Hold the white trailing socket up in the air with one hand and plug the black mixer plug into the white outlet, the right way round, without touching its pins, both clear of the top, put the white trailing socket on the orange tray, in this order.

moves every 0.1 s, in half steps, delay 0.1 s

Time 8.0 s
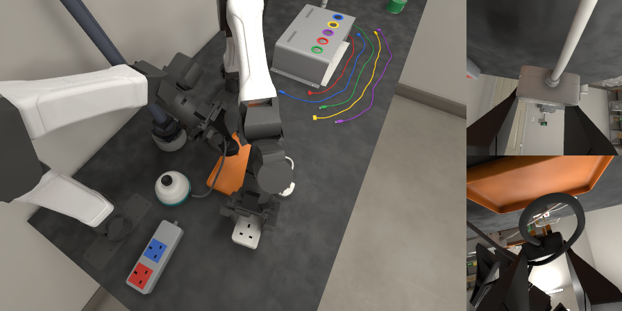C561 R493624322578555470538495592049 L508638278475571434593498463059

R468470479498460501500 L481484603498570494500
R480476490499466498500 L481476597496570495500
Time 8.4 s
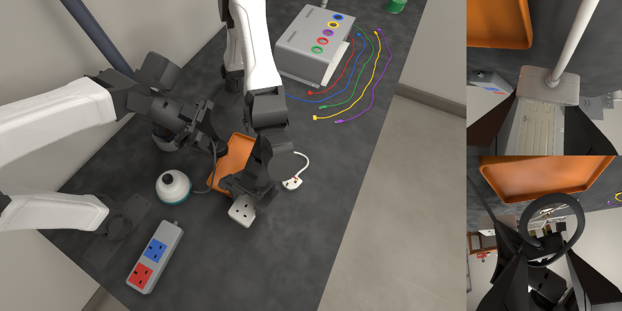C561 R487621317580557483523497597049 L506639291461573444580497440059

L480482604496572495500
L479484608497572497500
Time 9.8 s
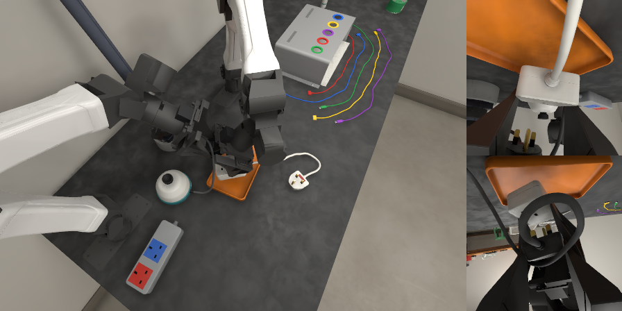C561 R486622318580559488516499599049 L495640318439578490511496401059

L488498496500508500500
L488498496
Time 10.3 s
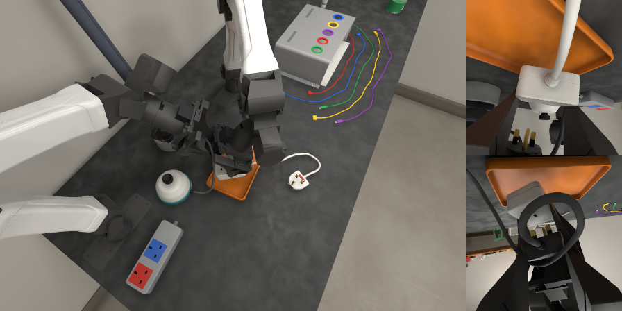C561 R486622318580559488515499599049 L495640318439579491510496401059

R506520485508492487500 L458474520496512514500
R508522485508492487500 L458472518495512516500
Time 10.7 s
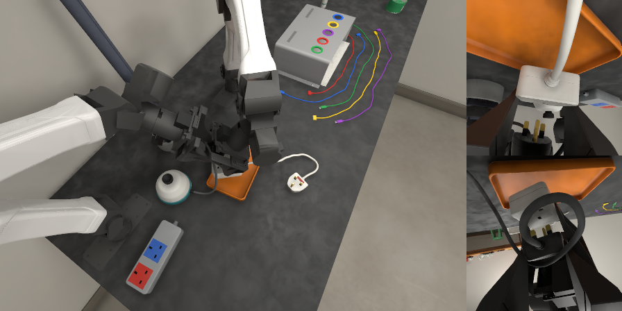C561 R485626316582557491513496599049 L492639320436577493506496400059

hold
hold
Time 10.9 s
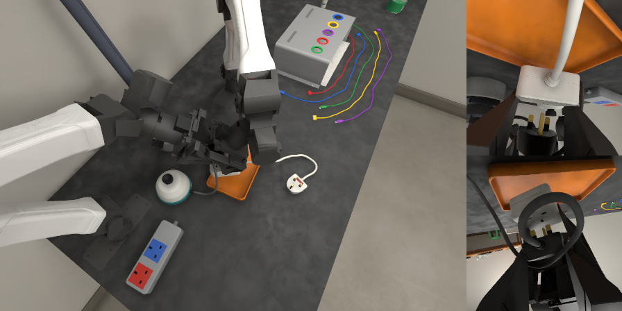C561 R485626316583555493512495599049 L491639320436576493506496400059

hold
hold
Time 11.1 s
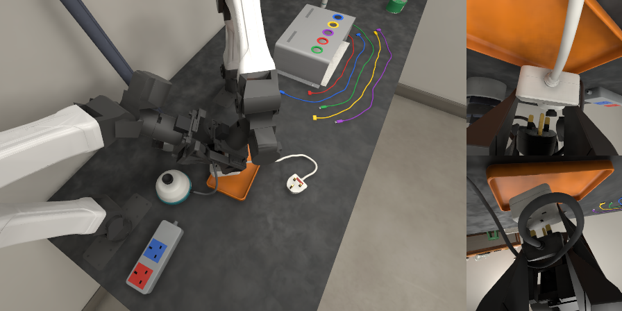C561 R485626316583555494511495599049 L491639320436576494506497400059

R507504496503498495500
R507512496
R507516496504496494500
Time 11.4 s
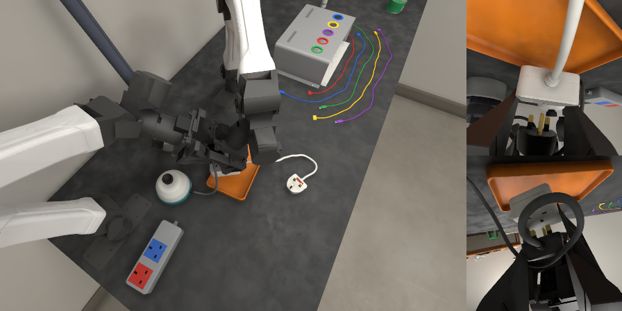C561 R485626316583555495510494599049 L491639320436576494506497400059

R508516493
R506516492
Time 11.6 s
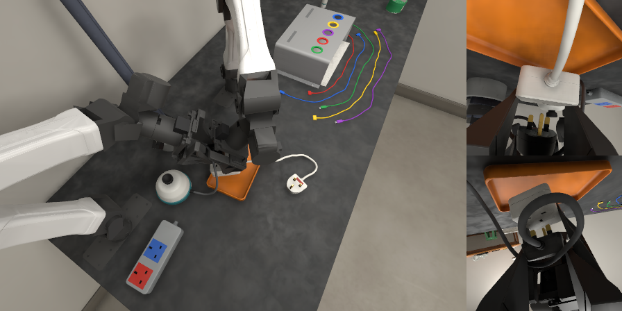C561 R486627317584554496509493599049 L492639321436577494506497400059

R503516491
R503518491
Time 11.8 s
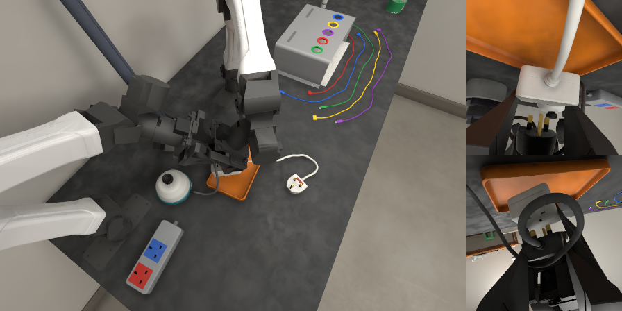C561 R486627317585553497509492599049 L492640321437577494506497400059

R503520489
R502526487
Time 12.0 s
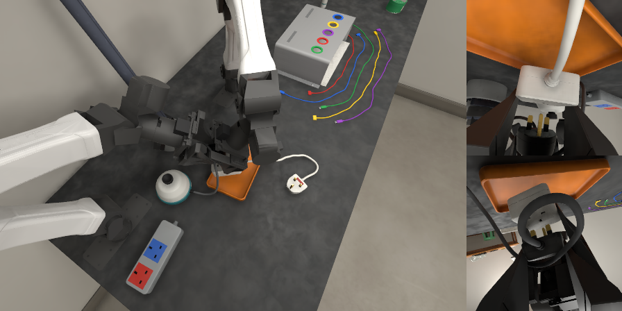C561 R486627317585553497508491599049 L492640321437577494506497400059

R502530487 L471472501491506511500
R499530485499500503500
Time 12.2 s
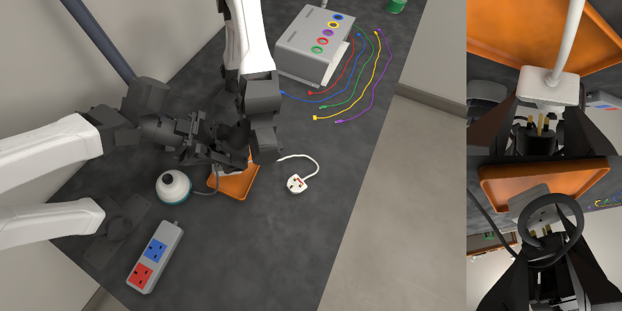C561 R487627317585552498508491599049 L493640321437578494506498400059

L468470500
hold
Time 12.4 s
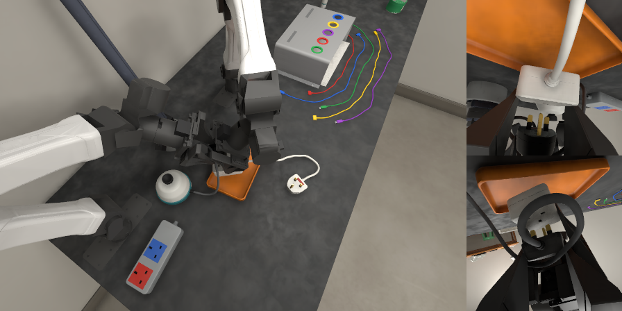C561 R487628317585552498508490599049 L493640321437578494506498400059

hold
hold
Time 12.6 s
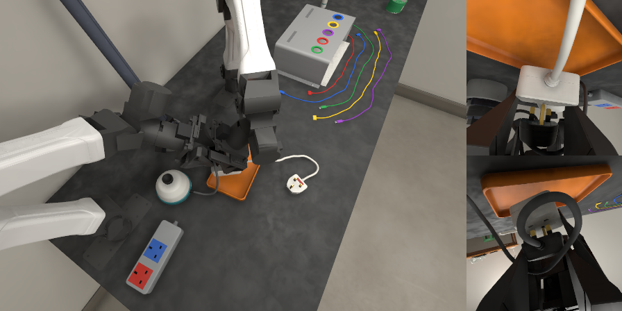C561 R486630317585553498508490599049 L492640321436577494506497400059

R498510488496500501500
R496512489496498501500
hold
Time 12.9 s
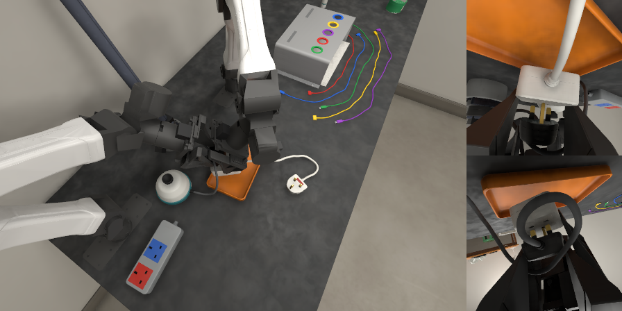C561 R486630317585553498508490599049 L492640321436577494506497400059

R494516489
R494520487
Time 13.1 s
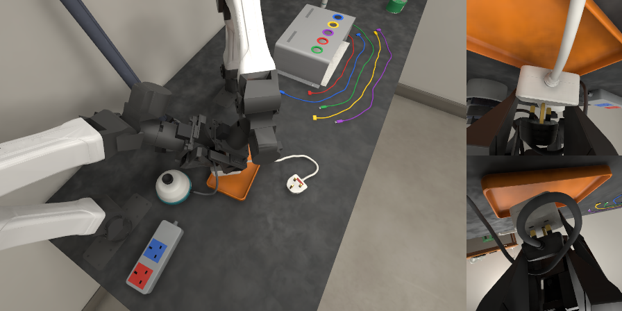C561 R486630317585553499507490599049 L492640321436577494506497400059

R492526488 L475472500491506511500
R485536482492498507500 L470466499490506514500
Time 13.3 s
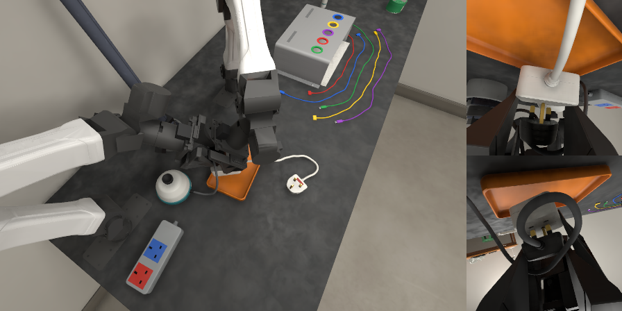C561 R486630317585552499507490599049 L492640321436577494506497400059

R482548477489496510500 L468460498488506515500
R479550475 L465458497
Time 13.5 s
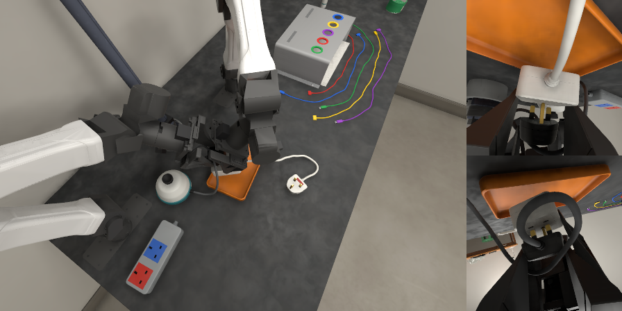C561 R486630317586552500507489599049 L492640321437577495505497400059

R479550475485496513500
hold
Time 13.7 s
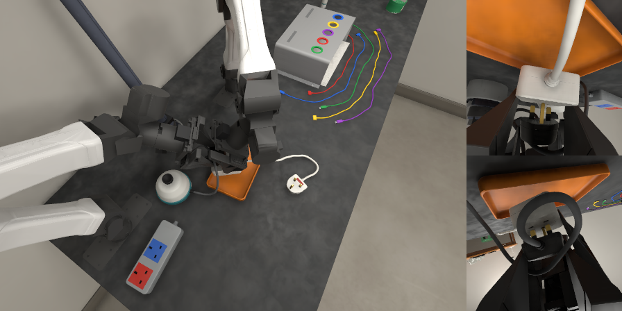C561 R486630317586551500507488599049 L492640321437577495505498400059

L465458495
L466460494
R477546474480500517500 L479470494490502509500
R475546470478500518500 L492480494495500504500
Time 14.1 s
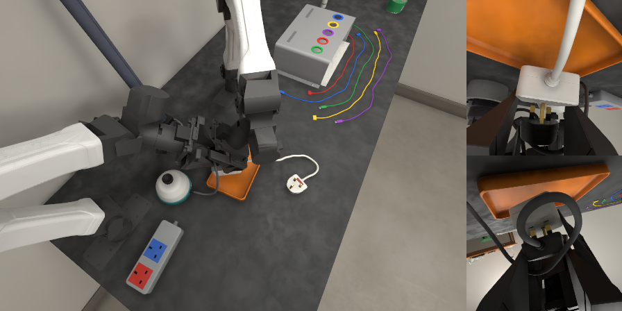C561 R486630317586551500506488599049 L492640321437577495506498400059

R470550468475500521500 L501484496496498501500
R465556463472500524500 L503484497497498499500
R462560462471500526500 L503482495
R462560462469500527500 L496478495497498503500
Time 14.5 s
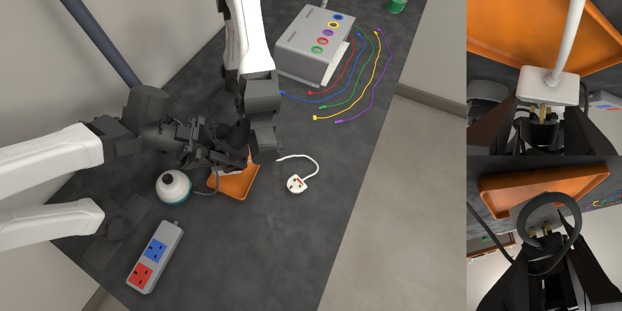C561 R486630317586550500506488599049 L493640321437578495506498400059

R467554465474502523500 L482472491496500508500
R473546469477502520500 L473466488494500513500
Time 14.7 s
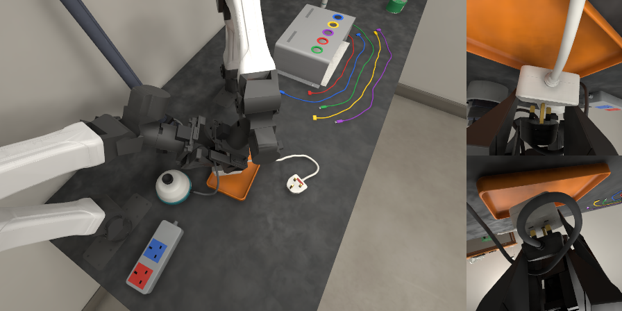C561 R487630317586551500507489599049 L493640321438578495506498400059

R475544468 L470466487494500515500
R475542468
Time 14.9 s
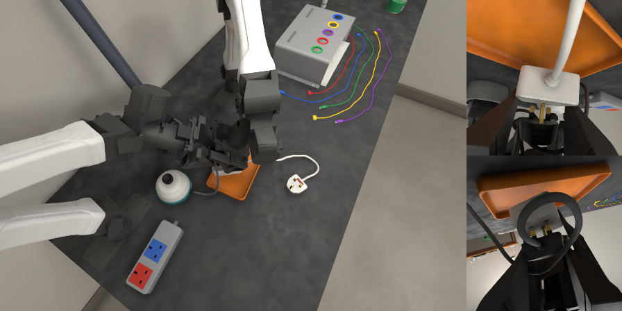C561 R487630317586551499508489599049 L493640321438578495506498400059

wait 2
R476538472480500515500 L487478492496500506500
R479536473482500515500 L501490497498500501500
R474542471478500516500 L508492499499500496500
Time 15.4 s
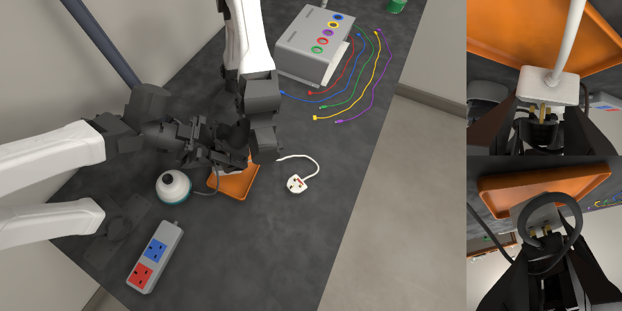C561 R487630317586551499508489599049 L493640321438578495506498400059

R470548466475500519500 L513494502501498496500
R467552465473500521500 L515494501500498494500
R464556461471500522500 L511492503
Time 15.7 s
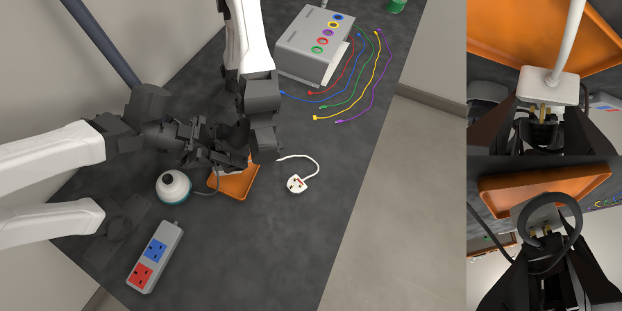C561 R486631317586551499507490599049 L493640321438579495506498400059

R469550464 L500486500500500500500
R472548465475500521500 L489480497497500505500
R475544468478500518500 L477474493495502510500
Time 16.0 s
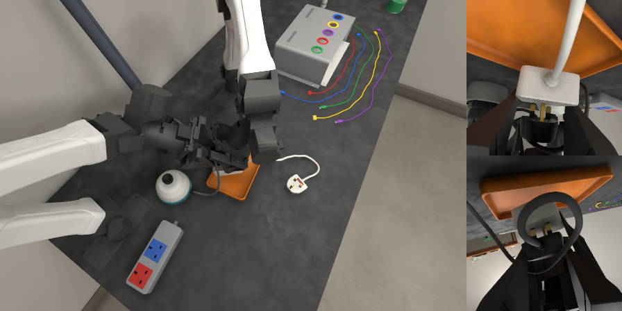C561 R486631317586551498508490599049 L493640321439579495506498400059

R480540471480502517500 L469468489494502515500
L469468489492502515500
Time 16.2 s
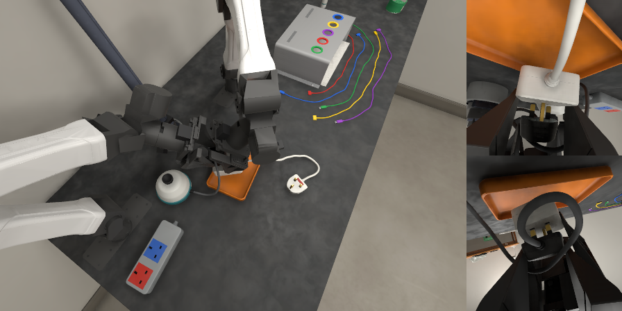C561 R486631317586552498508491599049 L493640321438578495506498400059

L471468489
hold
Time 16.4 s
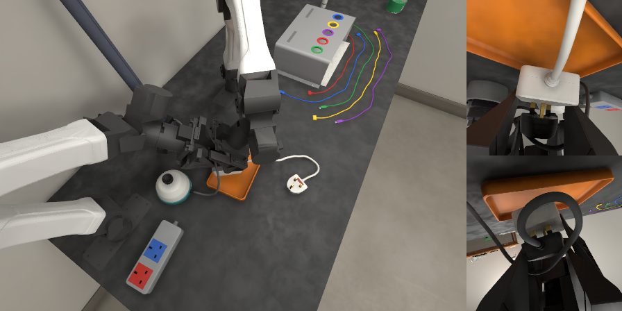C561 R486632317585552498508491599049 L492640321437578495506498400059

hold
R468558466478500518500 L462442494486502515500
R457580459473498521500 L448414496481504519500
R448596452460498526500 L434394499481506525500
R441608442448500528500 L424378500480506530500
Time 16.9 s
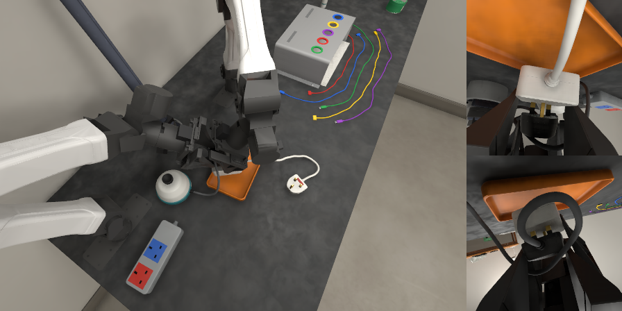C561 R486632317585552498508492599049 L492639322437578495505498400059

R433622438447498532500 L419374504472510530500
R427632432449498538500 L415368503463512533500
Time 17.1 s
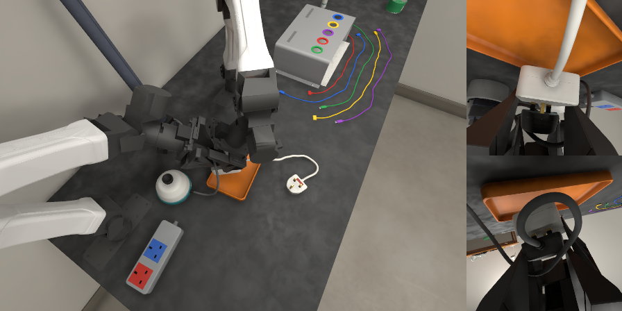C561 R486633318586550496508493599049 L492639323438578496505499400059

R423632420447496543500 L407360499460512538500
R414642406441496551500 L391346496461510549500
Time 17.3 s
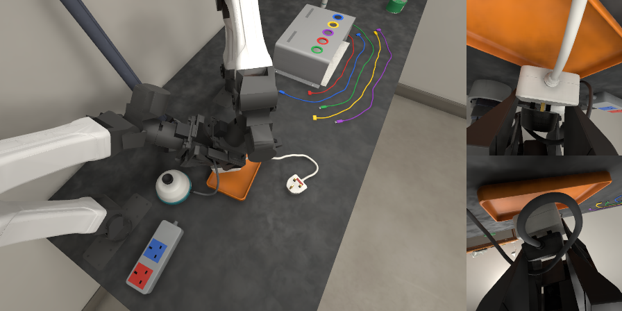C561 R486633319588548494509494599049 L492638324440580497503499400059

R383672370425494573500 L357308495457512573500
R352702334409494593500 L321266494452514596500
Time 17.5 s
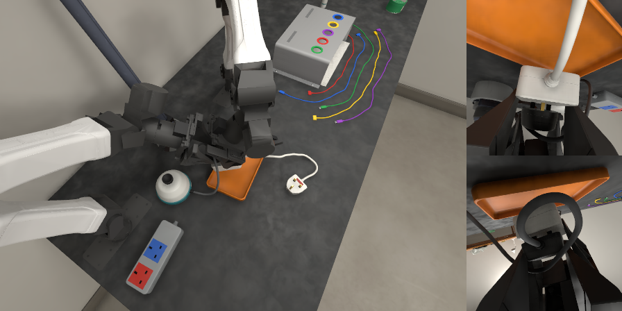C561 R486633319589546495509494599049 L492637325441581497502498400059

R354706325409496595500 L291236500450516616500
R361696327412500590500 L270216505450518630500
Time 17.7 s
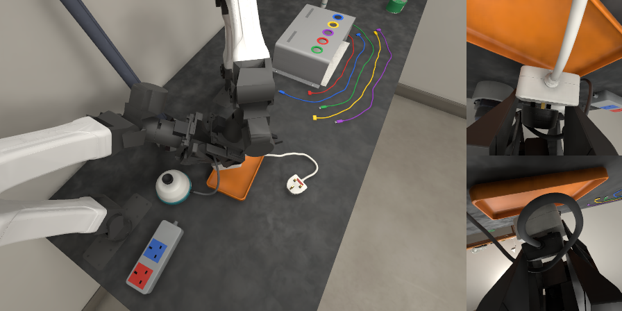C561 R486634319589546493510496599049 L491636326441580499501499400059

R363692328 L268212505449516633500
L272216504452514634500
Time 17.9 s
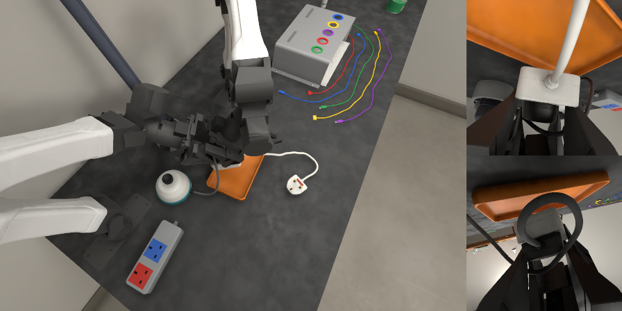C561 R486635318588547493510497599049 L490635326440580499499499400060

hold
L279222499
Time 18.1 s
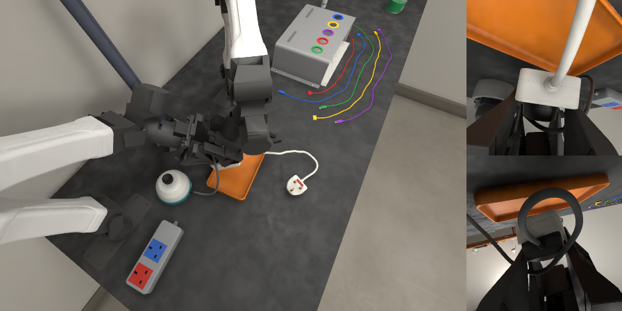C561 R485635318588547493510498600049 L489635327439579501497499400060

R500498500500500500500 L501500497500500500500
hold
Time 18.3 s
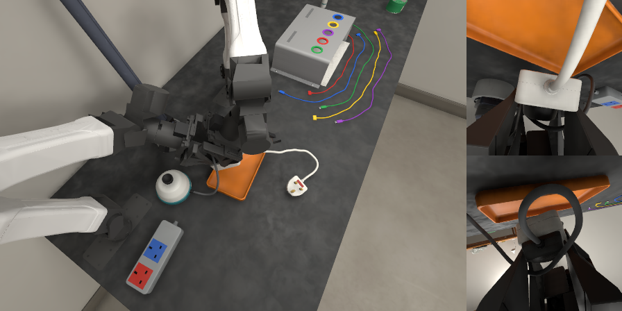C561 R485636318588548493510498600049 L489635327439580501497499400060

hold
R504496494
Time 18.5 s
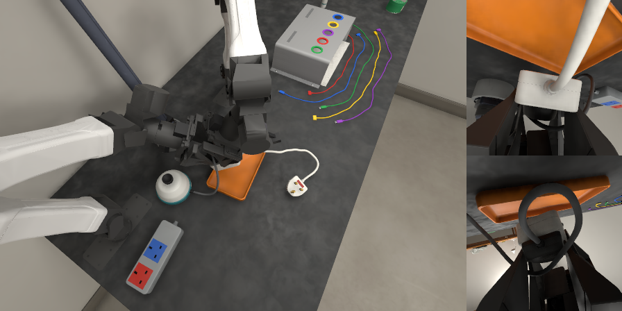C561 R485634320588547494510494599049 L490635327441581500499499400059

L494496496
R506494494496502495500 L502504499501506502500
R521460506507506483500 L521522506504506492500
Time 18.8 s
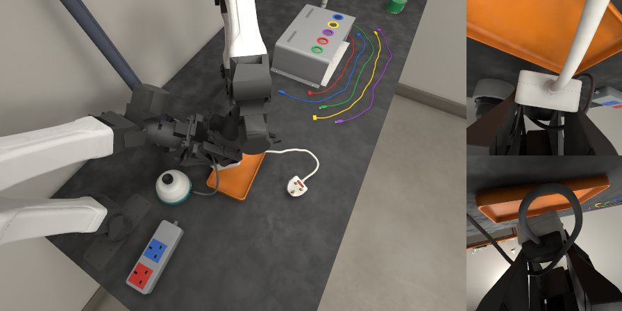C561 R485634320588547495510493599049 L491636325443582497502497400059

R530440513513508477500 L533534512508508487500
R532436513515508474500
R527450506508508479500 L521526518510512492500
R516478492498506488500 L496506520508512504500
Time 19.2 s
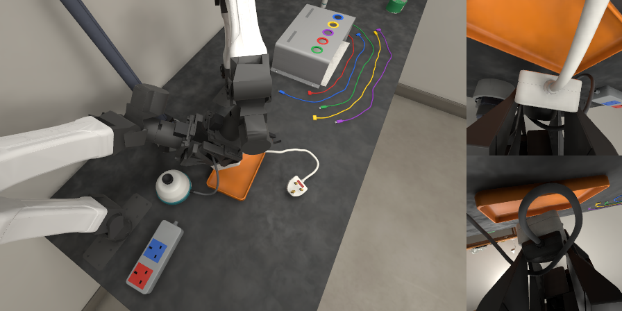C561 R485634320588546495510493599049 L492636324443582496502497400059

R510496484492506494500 L483496518506512511500
R509500482 L481494519504510511500
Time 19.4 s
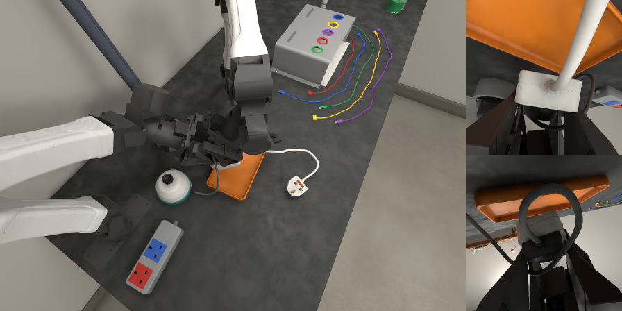C561 R486634320589546495510493599049 L491636325442581497501497400059

hold
R508500485492506496500
L484496516503510509500
L484496516
R507498483491506497516 L484496516503510509507
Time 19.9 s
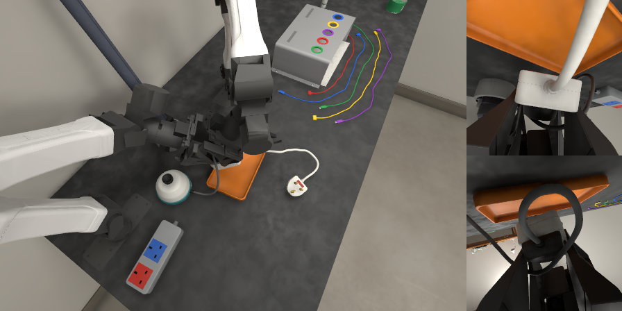C561 R486634320589546495510493599049 L491636325442581497501497400059

L485496511
R499496485493500498500 L486496509501508508500
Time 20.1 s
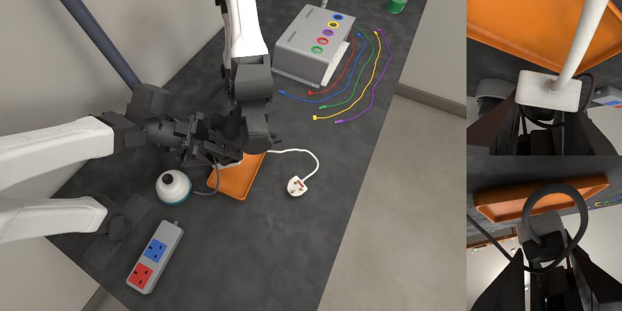C561 R486634320589546494510493599065 L491636326442581498499497400059

R489490491494492500500
R478480490494486500500
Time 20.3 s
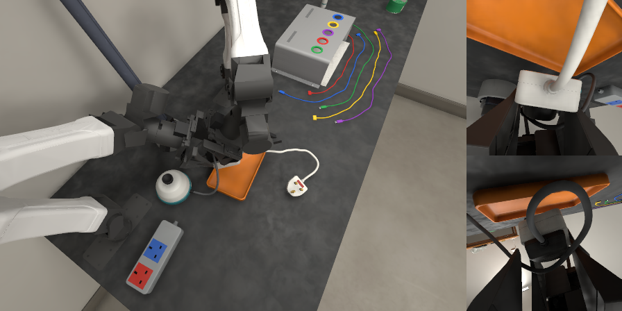C561 R486634320589546494510493599065 L491636325442581498498497400059

R469470489496480499500
R460456486496476499500 L491494503501498508500
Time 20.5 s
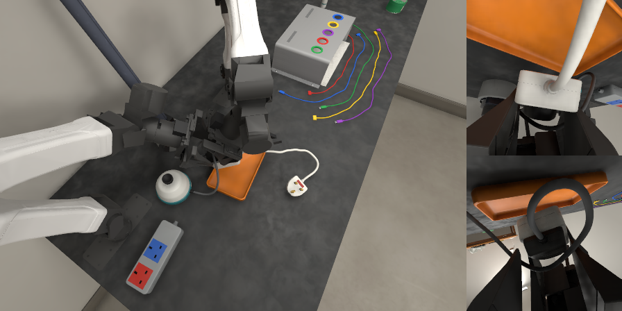C561 R485631321590544498507491599065 L491636326442581498498497400060

R455444483494472500500 L499490496499490509500
R448438483492468503500 L505490490495482510500
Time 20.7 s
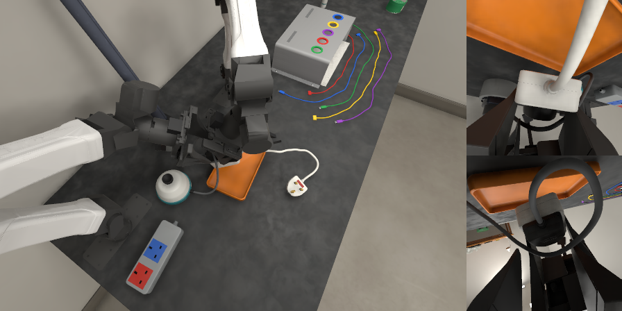C561 R483626320590543502503490599065 L491636326441581499498497400060

R444434483491466503500 L509490489496476512500
R445434474492468507500 L511492490494468515500
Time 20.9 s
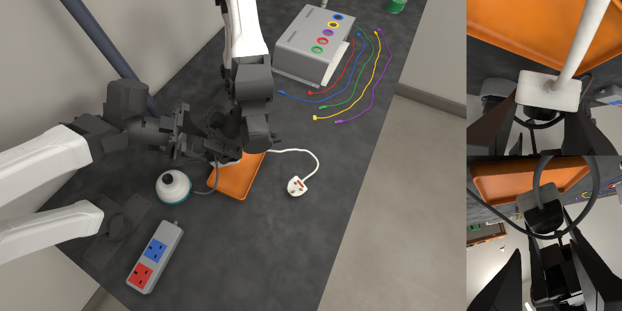C561 R480622319590542507497490599065 L492636326440580498501498400060

R453434461494474513500 L513490487493464517500
R465444444496482518500 L515486487491460518500
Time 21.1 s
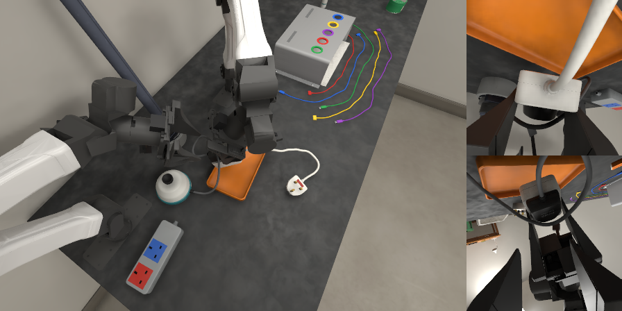C561 R478617317590542513491490599065 L493637326439579495508500400060

R479464431496492525500 L516482484490456520500
R489486423494498532500 L517482482488454521500
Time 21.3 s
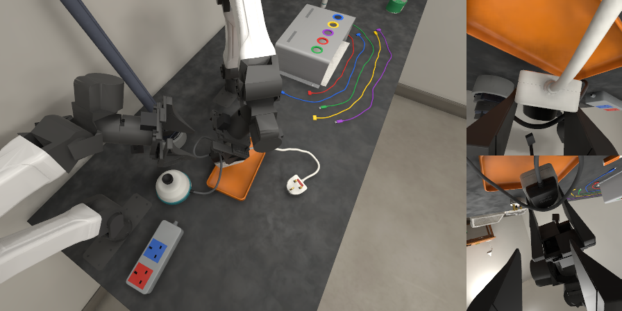C561 R477613314589544514490488599065 L494637327437577490516501401060

R498504425493502536500 L517486482489452523500
R500512430494502540500 L515490482489452523500
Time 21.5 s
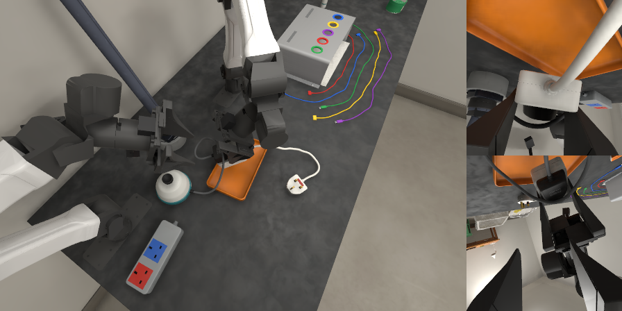C561 R478612307586549510494489599065 L496637327436575484525501403060

R500508437498502539500 L515492482489452523500
R500504441502500537500 L515496482488452521500
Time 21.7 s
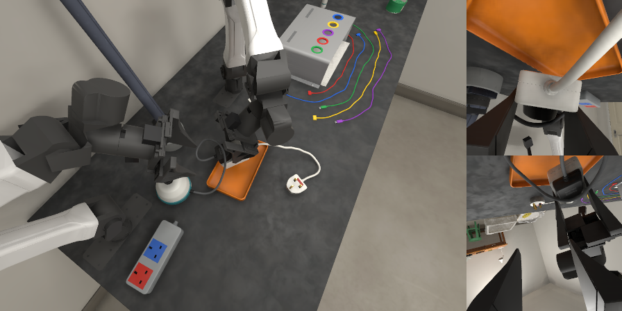C561 R479613302583556507499490599065 L497638327435573478535503406060

R501502445504500537500 L516500480488454521500
R501500447505498534500 L515514480489458518500
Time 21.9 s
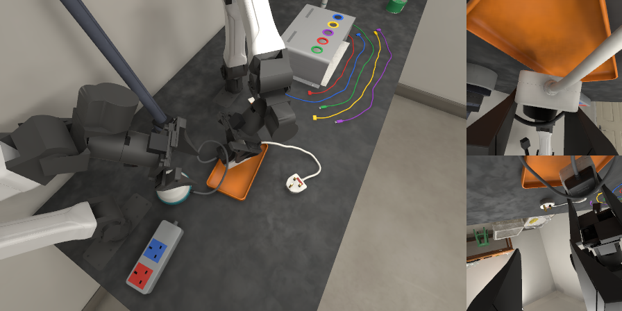C561 R480613297579561504503489599065 L498639327435570472543504410060

R501498453506498532500 L512536479494464519500
R501498460505496528500 L510550480495472516500
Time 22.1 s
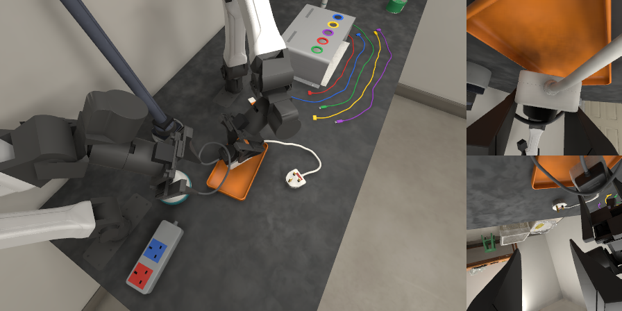C561 R481613292575566502507488599065 L499642328435569467550506414060

R498498469506496525500 L508554480
R496498476 L508550480494488508500
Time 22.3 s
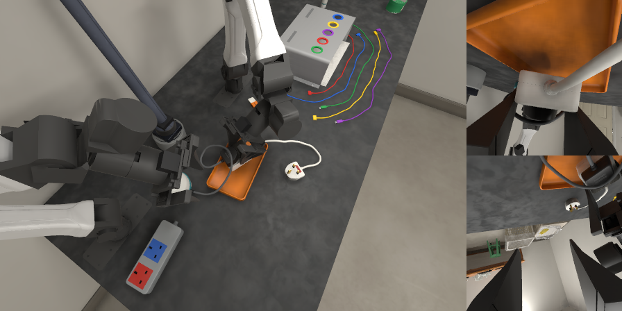C561 R482613289571570502509488599065 L499645328435567464555508417060

L510548486493496504500
R494496496503492509500 L512544492494500502500
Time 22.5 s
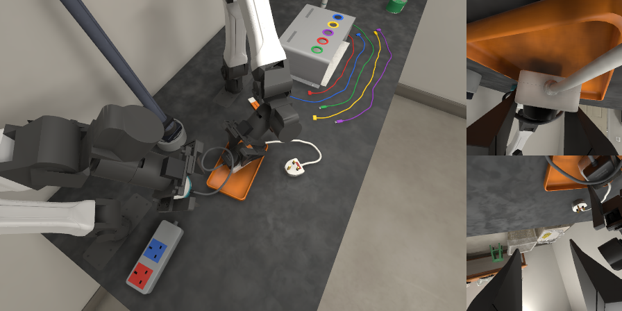C561 R482613288569573503510487599065 L500648327435566462556508417060

L515546506501500497500
L516548518507500496500
